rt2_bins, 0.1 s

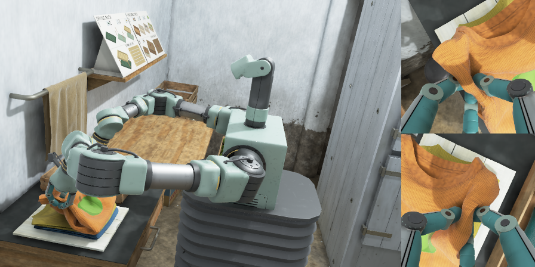R 589 -2 944, 37 17 -91, -5 -98 -20, 5, tips 0 -16 144, 8 1 147, -7 2 146. L 584 154 941, 37 -16 -92, -2 -99 17, 4, tips 0 15 145, 5 -2 147, -9 0 147. Base. Camera 78 1097 1593, 9 -93 -35, -98 -14 11

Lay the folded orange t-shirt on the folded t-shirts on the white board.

0 131 128 124 127 129 128 208 128 128 128 128 128 128 128 128 128 131 128 123 128 129 128 200 128 128 128 128 128 128 128 128 128 128 128 128
